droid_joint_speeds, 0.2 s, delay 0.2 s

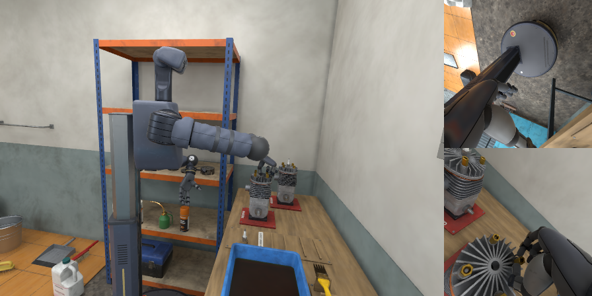R joints 79 5 -90 84 42 -89 93, 579 58 255, 0 0 -100, 97 -22 0, 7, tips 18 32 106, 18 61 108, 7 45 64, -10 43 56, -22 42 51. L joints -39 14 9 136 54 -102 136, 199 151 119, 26 -88 -40, 57 -20 80, 96, tips 15 12 123, 21 -106 124, 4 -106 125, -13 -107 122, -28 -104 102. Torso joints 828. Base. Camera 116 -969 602, 20 96 -18, 98 -19 5

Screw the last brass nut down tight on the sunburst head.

[0.10, 0.33, -0.06, -0.06, 0.80, 1.14, -1.96, 0.90, 0.000, 0.000, 0.000, 0.000, 0.000, 0.000, 0.000, -0.010, 0.034, 0.000, -0.005, 0.015, 0.000, 0.000, 0.015, 0.00, 0.00, 0.00, 0.01, 0.00, 0.00, 0.01, 0.00, 0.000, 0.000, 0.000, 0.000, 0.000, 0.000, 0.000, 0.000, 0.000, 0.000, 0.000, 0.000, 0.000, 0.000, 0.000, -0.002, 0.000, 0.000, 0.00]
